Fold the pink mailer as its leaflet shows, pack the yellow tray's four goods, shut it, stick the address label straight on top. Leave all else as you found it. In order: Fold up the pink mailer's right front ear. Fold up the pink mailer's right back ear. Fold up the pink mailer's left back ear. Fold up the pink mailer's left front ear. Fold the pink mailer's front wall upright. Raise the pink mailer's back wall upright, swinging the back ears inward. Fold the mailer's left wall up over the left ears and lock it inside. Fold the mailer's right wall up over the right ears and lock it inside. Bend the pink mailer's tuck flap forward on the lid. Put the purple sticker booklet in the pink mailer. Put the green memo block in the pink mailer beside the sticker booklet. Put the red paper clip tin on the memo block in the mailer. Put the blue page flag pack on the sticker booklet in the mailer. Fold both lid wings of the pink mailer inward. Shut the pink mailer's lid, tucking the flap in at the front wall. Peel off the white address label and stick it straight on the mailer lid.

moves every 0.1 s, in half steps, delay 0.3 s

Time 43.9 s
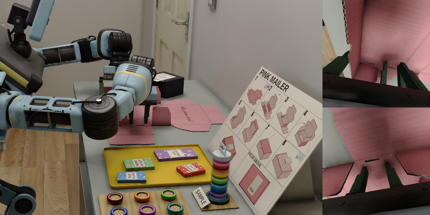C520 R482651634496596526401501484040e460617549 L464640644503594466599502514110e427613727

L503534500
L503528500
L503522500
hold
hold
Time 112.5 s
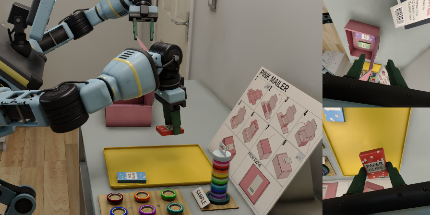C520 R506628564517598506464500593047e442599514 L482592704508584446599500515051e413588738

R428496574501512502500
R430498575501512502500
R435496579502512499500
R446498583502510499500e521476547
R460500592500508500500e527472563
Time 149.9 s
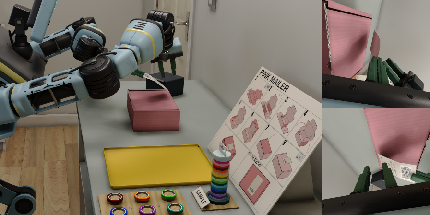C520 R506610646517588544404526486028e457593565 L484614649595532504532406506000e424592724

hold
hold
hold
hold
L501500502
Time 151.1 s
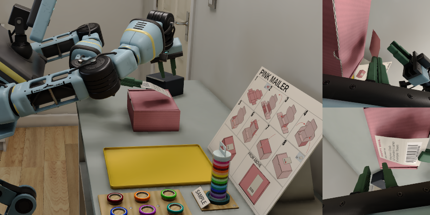C520 R506610646517588544404526486028e457593564 L484618639599514496514401502000e428596718

R503538498 L498540497500502500500
R504560499e507528479 L496534498
R506574501e508530478 L497524500
R504570499500502500500 L497512500e502504496
R504558499 L499504498e500496497
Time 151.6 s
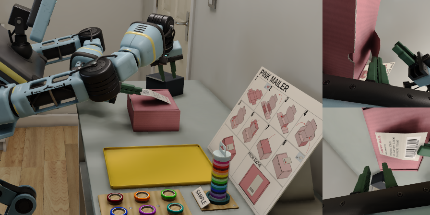C520 R507616646517588544404526486028e458597562 L484627638599514495514401502000e430602716

R501542502 Le500498497
R500530500
R500514500
hold
hold
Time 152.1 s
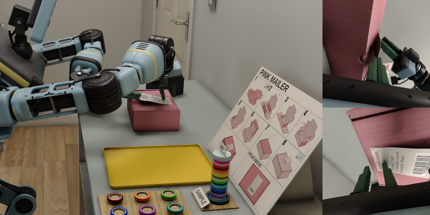C520 R508631646518588544404526487028e460604559 L483629638599514495514401502000e430602716

L500500500500500500516
hold
hold
hold
hold
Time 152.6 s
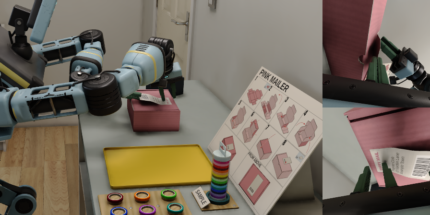C520 R508631646518588544404526487028e460604559 L483629638599514495514401502000e430602716

L501498502
L498496501
L484494502
L469492506500502503500
Re501506502 L468484530501510517500e469474555
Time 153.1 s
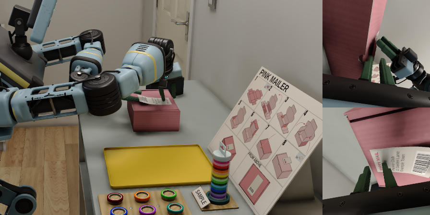C520 R508631646518588544404526487028e460604559 L483629638599514495514401502016e430602716

R497508500 L474476558502520532500e436462603
R489494499497500502500 L478470578503528543500e404460631
R475480497496500508500 L479470583504532548500e392480631
R449480494497500522500 L478466578502530544500e403510606
R426492490496500534500 L480466574500528543500e422528582
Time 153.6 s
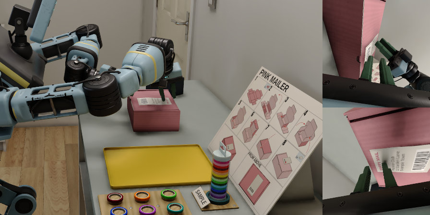C520 R507631646518588544404526487028e460603558 L476625647594530485530405498016e418595735

R427510488494500535500 L482474565502526539500e445532556
R444520490495500529500 L483476556502522532500e460516534
R467524493496500518500 L488486537502516522500e478508517
R486522498 L494494515500508510500e492504506
R497518500
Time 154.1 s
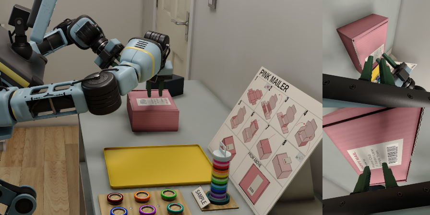C520 R492630644496591540401502486028e459604557 L471616667570562464561422484016e399600755

R500512500
R502512499501500492500
R502512499503500478500
R500512500503500478500
hold
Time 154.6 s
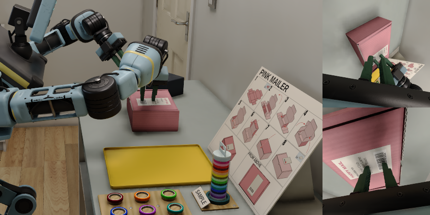C520 R489633643493591540401498486028e460605555 L470614671563567461565427480016e398600756

R503512500499498498500
hold
hold
R499486498497500500540 L499486518500500500540
R498458491497498500540 L497472538500500500540
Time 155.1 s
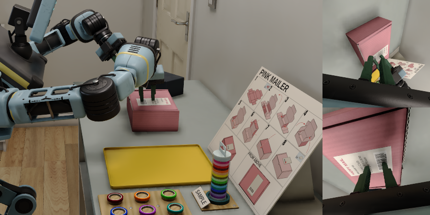C520 R489632643504591542402510486028e459605552 L470614670563567461565427480016e398600756

R494436467497498500540e491462482 L493464549500500500540
R490436432494500502540e484462460 L492468545500500500540
R490448406491500505540e481472444 L496480524500500500540
R491462398489500506537e480484439 L501494507501500502540
R491466395489500506500e479486440 L502498499500500500532
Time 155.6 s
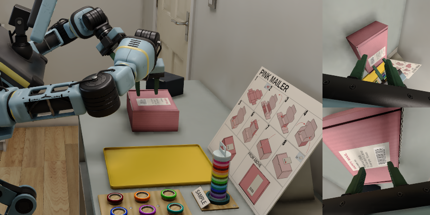C520 R488623638503592540402509485065e457599548 L469608679563567461565427480056e392600760

R491468395489500506500e476490440 L500502500500500500500
R491466395489500506500
R491466398491500505500
R492474412491500505500
R494480434492500503500
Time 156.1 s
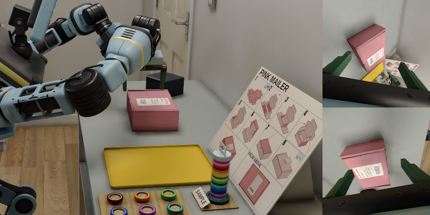C520 R485614613499595532401504484110e452596535 L468607680563567461565427480110e391600760

R496490465
R499498488
hold
R501500502
hold
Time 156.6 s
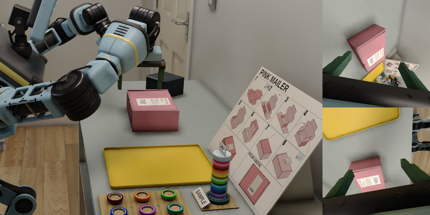C520 R483607593496596526401500484110e447595525 L468607681563567461565427480110e391600760

hold
L499500498
hold
hold
hold
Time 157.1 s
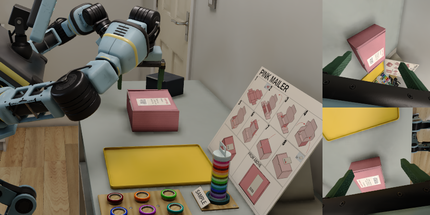C520 R483607593496596526401500484110e447595525 L468607681563567461565427480110e391600760

hold
hold
